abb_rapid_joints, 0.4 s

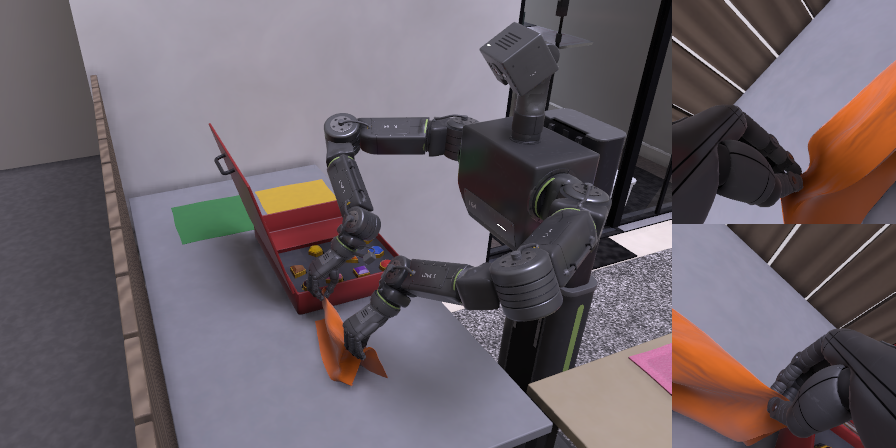R joints 92 35 -114 116 40 -72 101, 501 -97 103, 2 0 -100, 100 -8 2, 0, tips 13 35 102, 17 47 104, 4 48 104, -11 45 102, -23 46 92. L joints 96 37 -120 117 40 -61 96, 501 103 100, 1 0 -100, -100 8 -1, 0, tips 14 -35 104, 17 -43 106, 4 -40 106, -11 -39 102, -23 -40 92. Torso joints 730. Base. Camera 876 946 951, -31 -80 -51, -93 37 -2
T_ROB_R: MoveAbsJ [91.7,35.2,-114.1,116.3,40.2,-71.7,101.1], vmax, fine, tool0;
T_ROB_R: g_MoveTo 0.0;
T_ROB_R: Set_thumb [12.8,35.1,102.1];
T_ROB_R: Set_index [17.0,47.2,104.0];
T_ROB_R: Set_middle [3.9,48.2,104.2];
T_ROB_R: Set_ring [-10.8,45.3,102.5];
T_ROB_R: Set_little [-23.1,46.1,92.1];
T_ROB_L: MoveAbsJ [96.4,37.0,-120.3,117.0,39.7,-61.4,96.1], vmax, fine, tool0;
T_ROB_L: g_MoveTo 0.0;
T_ROB_L: Set_thumb [13.6,-34.6,104.2];
T_ROB_L: Set_index [17.2,-43.4,105.6];
T_ROB_L: Set_middle [3.8,-40.4,105.7];
T_ROB_L: Set_ring [-10.9,-38.5,101.8];
T_ROB_L: Set_little [-22.8,-39.8,91.8];
Set_torso [730.3];
Set_base [0.0,0.0,0.0];

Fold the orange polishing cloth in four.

T_ROB_R: MoveAbsJ [87.1,35.0,-118.1,121.0,32.1,-74.4,108.6], vmax, fine, tool0;
T_ROB_R: Set_thumb [13.2,38.0,101.2];
T_ROB_R: Set_index [16.9,45.2,103.2];
T_ROB_R: Set_middle [3.9,47.9,103.7];
T_ROB_R: Set_ring [-10.8,45.2,102.5];
T_ROB_R: Set_little [-23.1,46.0,92.1];
T_ROB_L: MoveAbsJ [90.6,37.1,-122.8,121.6,30.1,-65.1,103.4], vmax, fine, tool0;
T_ROB_L: Set_thumb [15.6,-56.3,94.0];
T_ROB_L: Set_index [16.2,-30.0,99.6];
T_ROB_L: Set_middle [4.2,-33.0,101.6];
T_ROB_L: Set_ring [-10.9,-38.4,101.7];
T_ROB_L: Set_little [-22.7,-39.8,91.8];
Set_torso [728.2];
Set_base [0.1,0.2,0.0];
